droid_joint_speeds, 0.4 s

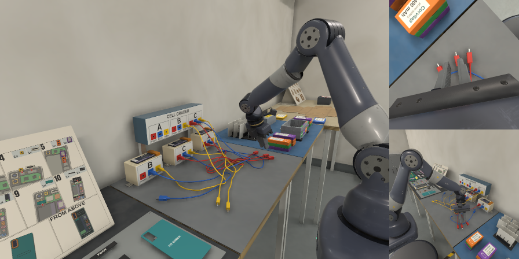R joints 22 39 86 -29 60 110, 452 -261 58, -18 -38 -91, -90 44 -1, 17. Torso joints 417. Base. Camera 141 654 410, 59 -76 -28, -80 -60 -4

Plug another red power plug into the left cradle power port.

[0.01, 0.04, 0.02, -0.02, -0.05, 0.03, 0.85, 0.000, 0.000, 0.000, 0.000]
